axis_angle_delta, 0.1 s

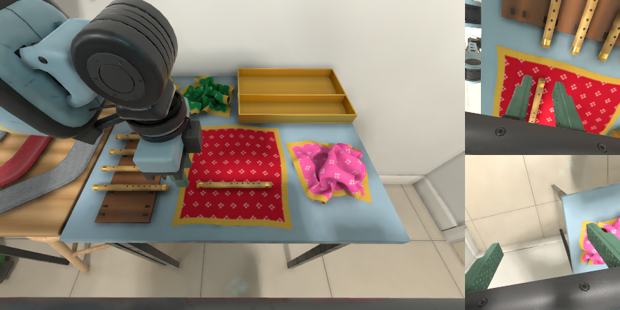R 337 -364 167, 0 0 -100, 0 100 0, 110. L 421 88 65, 1 -1 -100, 100 0 1, 28. Base. Head 0 54. Camera 245 0 364, 58 0 -81, 0 -100 0

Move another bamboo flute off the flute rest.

right position: 0.0 0.0 0.0; rotation: -0.98 0.15 0.10 0.1
left position: -0.2 5.0 -0.3; rotation: 0.86 0.51 -0.11 0.3
